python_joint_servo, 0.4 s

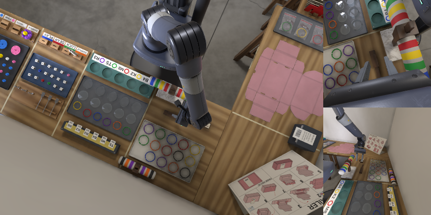R joints -48 45 88 -16 67 -34, 365 254 141, -2 -41 -91, -100 -2 2, 43. Torso joints 541. Base. Camera 441 212 1108, -6 -4 -100, -43 91 -1
arm.servo_j([-0.842, 0.783, 1.535, -0.288, 1.172, -0.592])
arm.gripper.move(0.043)
torso.move(0.541)
base.move(0.000, 0.000, 0.000)

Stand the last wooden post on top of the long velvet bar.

arm.servo_j([-0.876, 1.074, 1.339, -0.410, 1.240, -0.486])
